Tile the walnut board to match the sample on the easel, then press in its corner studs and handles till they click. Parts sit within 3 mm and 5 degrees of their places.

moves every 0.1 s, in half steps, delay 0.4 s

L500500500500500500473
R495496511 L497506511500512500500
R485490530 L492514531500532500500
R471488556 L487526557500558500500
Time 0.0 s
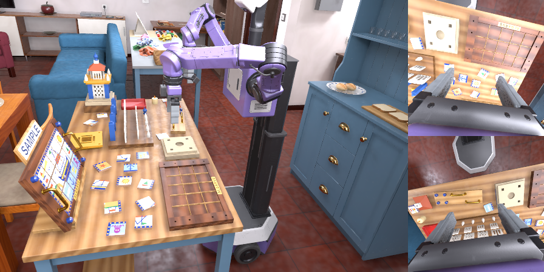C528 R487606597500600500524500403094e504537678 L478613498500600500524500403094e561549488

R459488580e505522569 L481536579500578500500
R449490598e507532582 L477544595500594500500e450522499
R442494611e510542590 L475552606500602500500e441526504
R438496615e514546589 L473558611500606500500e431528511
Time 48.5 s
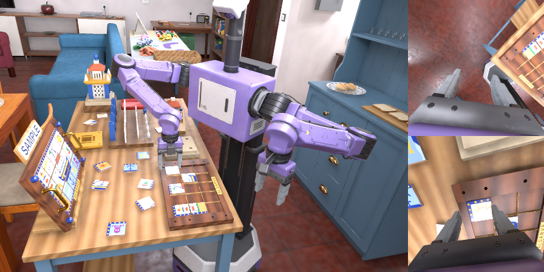C528 R474669496500600500597500523067e419582551 L558633414500600500431500573067e631602448

R388510514
R411518511
R434522508
R462516505
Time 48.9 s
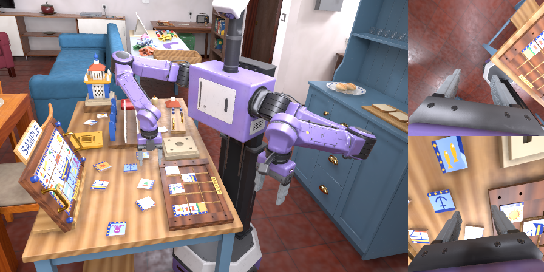C528 R453668499501600500597499523067e414583568 L558633414500600500431500573067e631603448

hold
hold
hold
R500510500
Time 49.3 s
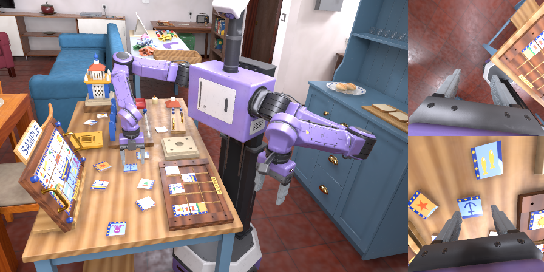C528 R436670501501600500597499522067e413586576 L558633414500600500431500573067e631602448

R500522500
R500530500500502500500
R500530500e499518496
R500520500
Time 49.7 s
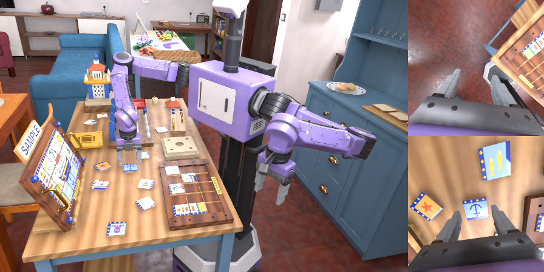C528 R434671501500600500597500523067e413587577 L558633414500600500431500573067e631602448

hold
R500502500
hold
hold
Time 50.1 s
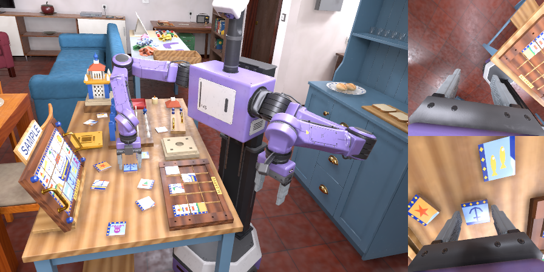C528 R434676501500600500598500522067e413588576 L558633414500600500431500573067e631603448

R500500500500500500460
R500500500500500500460
R500500500500500500460
R500500500500500500490
R500492500500500500490
R500476500500500500490
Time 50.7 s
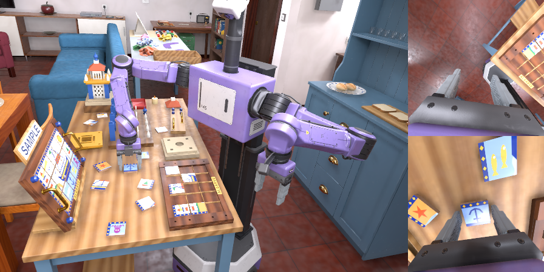C528 R434677501500600500598500522056e413589576 L558633414500600500431500573067e630603448

R515460496500508500500
R542450485500524500500
R580450472500544500500e509460450
R614458460500562500500e516458421
R635468453500574500500e527458395
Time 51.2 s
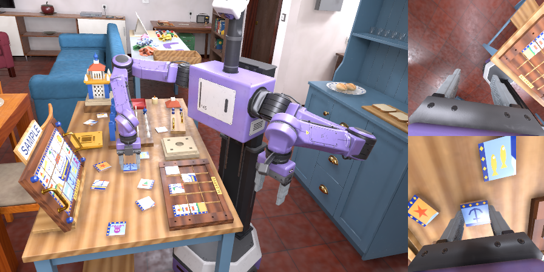C528 R434676501500600500598500522055e413589576 L558633414500600500431500573067e630603448

R646478450500582500500e538452383
R648484448499586499500e555454375
R649490450499588499500e567458373
R649492450499588499500e583456377
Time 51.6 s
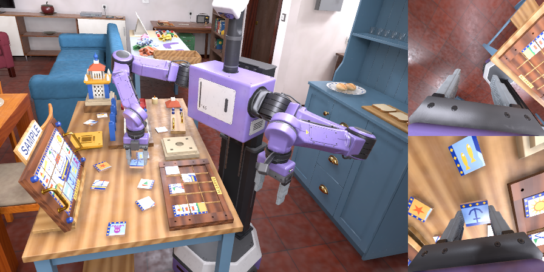C528 R442668498500600500600500505055e414582569 L558633415500600500431500573067e630603448

R651494448499588499500e597462380
R651498448499586499500e609468388
R651502448499582499500e619478398
R642506451499574499500e618486413
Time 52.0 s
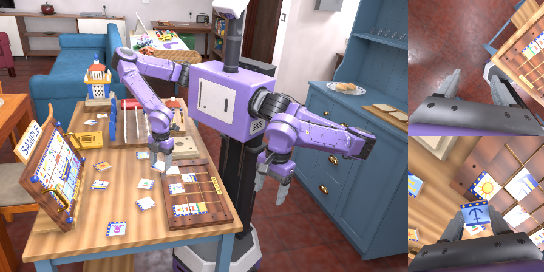C528 R468664489499600500590501457055e423574547 L558633414500600500431500573067e630603448

R622510457497562497500e608494432
R589514469497542497500e579504454
R549518481497522497500e543510472
R517516491499508499500
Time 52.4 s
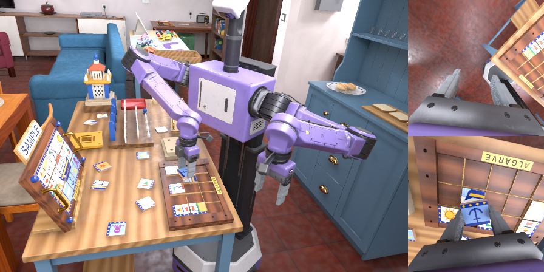C528 R497664480499600501551501414055e442568527 L558633414500600500431500573067e630602448

hold
hold
hold
R500500500
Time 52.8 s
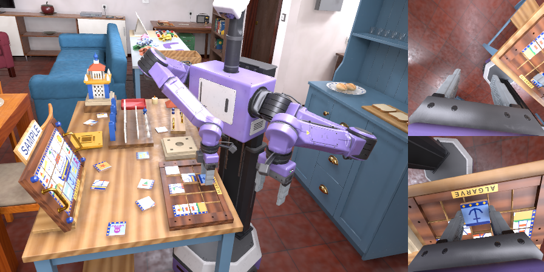C528 R515666474499600500524500403055e458568517 L558633414500600500431500573067e630602448

hold
R499506501
R499518501
R499528501
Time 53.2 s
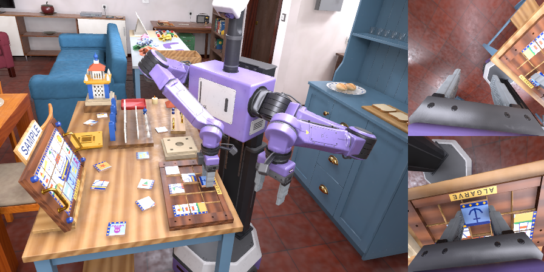C528 R515668474500600500523500403055e458569517 L558633414500600500431500573067e631602448

R500534500
R500528500
hold
hold
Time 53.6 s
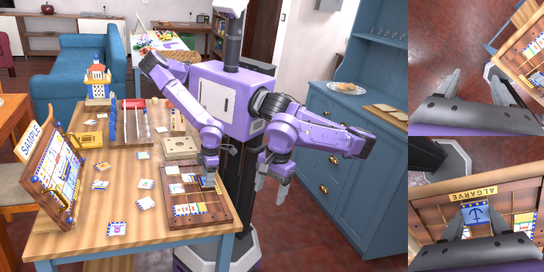C528 R515669474500600500523500403055e458569516 L558633414500600500431500573067e631602448

hold
R500500500500500500512
hold
hold
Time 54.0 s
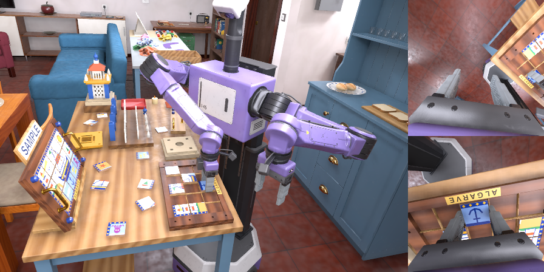C528 R515674474500600500523500403055e459571515 L558633414500600500431500573067e631602448

hold
hold
hold
R500484500e492496506
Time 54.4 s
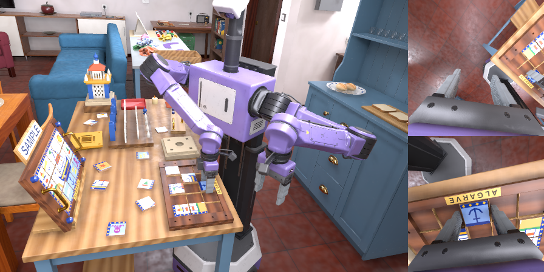C528 R515674474500600500523500403067e459571515 L558633414500600500431500573067e631602448

R494470500
R465466499500504500500
R429474498500506500500
R391484497500508500500e429490545
R367490496500508500500e416496555
R354494498500510500500e413504561
R350496497500510500500e420506562
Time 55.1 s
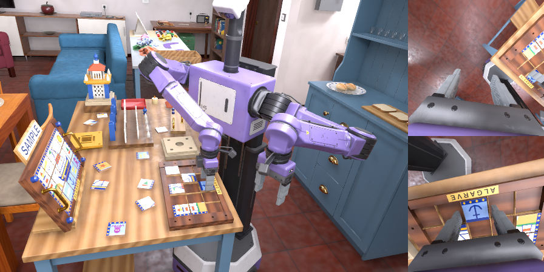C528 R513670474500600500523500403067e457570517 L558633414500600500431500573067e631602448

R351498498500510500500e429510562
R350498497501510501500e437514559
R350500497501512501500e444516557
R350500497501512501500e451518553
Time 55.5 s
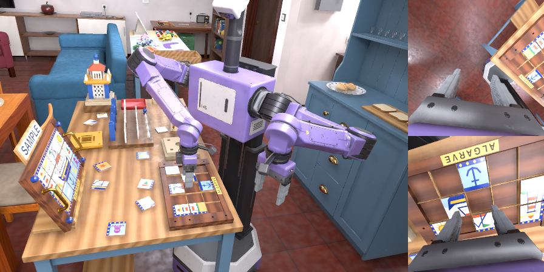C528 R492668473500600500518499402067e444568525 L558633414500600500431500573067e631603448

R350504497500512500500e458520549
R350504497500510500500e464524543
R353504497500512500500e468532536
R353506497500512503500e475530529
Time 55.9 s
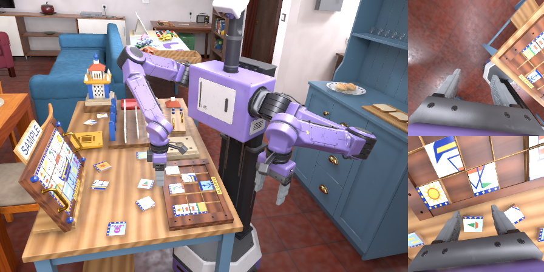C528 R469667472500600500512500401067e432571536 L558633414500600500431500573067e631602448

R361508496500510503500e480532520
R374510498499510501500e486530512
R400514497500508500500e492530503
R425516497499506501500e496524499
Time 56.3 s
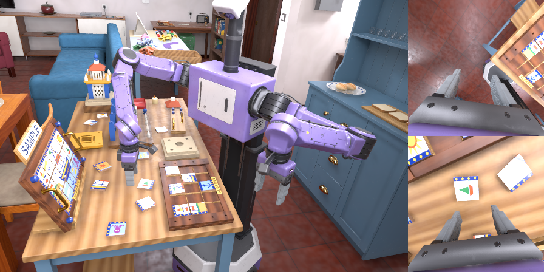C528 R443668471501600500505500400067e424575544 L558633414500600500431500573067e631603448

R458512498e497518497
R482506499499502501500
hold
hold
